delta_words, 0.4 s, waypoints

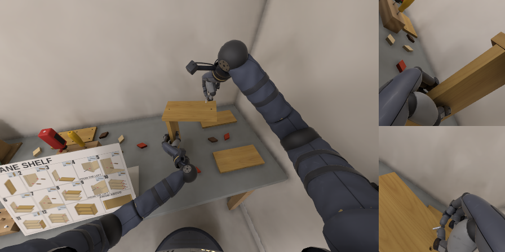R 73 327 460, 0 100 0, -21 0 98, 0, tips 18 35 106, 19 55 107, 6 44 72, -10 40 65, -21 39 59. L -79 521 437, 15 4 99, 98 -9 -15, 9, tips 14 -32 124, 21 -56 124, 5 -57 125, -11 -56 120, -27 -56 108. Base. Head 0 47. Camera 672, 0 73 68, 100 0 0

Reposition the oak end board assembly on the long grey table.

R left 103 down 6 near 7 ccw 6 open 1t500502500i500499500m500500500r500500500l500501501 L right 1 down 27 away 4 tipnear 1 tipright 2 close 9t512445462i498525486m500511494r501510496l502503500 B500500500
